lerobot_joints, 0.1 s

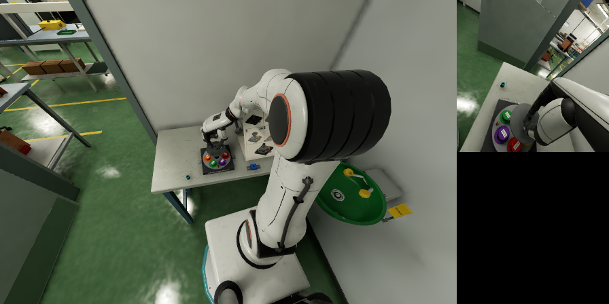R joints 10 4 122 29 63 -119, 507 58 128, -2 1 -100, 44 90 0, 9, tips 22 44 176, 23 85 178, 9 63 89, -14 60 80, -31 60 73. Torso joints 518. Base. Head -16 52. Camera 13 135 717, 58 -17 -79, -28 -96 0
{"j1.pos": 10.2, "j2.pos": 3.9, "j3.pos": 122.2, "j4.pos": 29.3, "j5.pos": 63.0, "j6.pos": -119.3, "grip.pos": 7, "thumb_x.pos": 22.0, "thumb_y.pos": 43.8, "thumb_z.pos": 176.2, "index_x.pos": 22.8, "index_y.pos": 85.0, "index_z.pos": 178.3, "middle_x.pos": 9.1, "middle_y.pos": 63.2, "middle_z.pos": 89.3, "ring_x.pos": -14.4, "ring_y.pos": 60.3, "ring_z.pos": 79.9, "little_x.pos": -31.1, "little_y.pos": 59.6, "little_z.pos": 72.5, "t1.pos": 518.1, "forward.pos": 0.0, "left.pos": 0.0, "turn_left.pos": 0.0, "pan.pos": -16.4, "tilt.pos": 52.5}

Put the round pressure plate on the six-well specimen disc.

{"j1.pos": 10.1, "j2.pos": 4.1, "j3.pos": 122.5, "j4.pos": 29.9, "j5.pos": 62.4, "j6.pos": -119.6, "grip.pos": 0, "thumb_x.pos": 23.7, "thumb_y.pos": 63.1, "thumb_z.pos": 170.7, "index_x.pos": 25.6, "index_y.pos": 65.8, "index_z.pos": 171.5, "middle_x.pos": 9.0, "middle_y.pos": 63.2, "middle_z.pos": 89.1, "ring_x.pos": -14.8, "ring_y.pos": 60.7, "ring_z.pos": 79.8, "little_x.pos": -30.4, "little_y.pos": 59.6, "little_z.pos": 72.3, "t1.pos": 518.2, "forward.pos": 0.2, "left.pos": -0.1, "turn_left.pos": 0.0, "pan.pos": -16.4, "tilt.pos": 52.5}
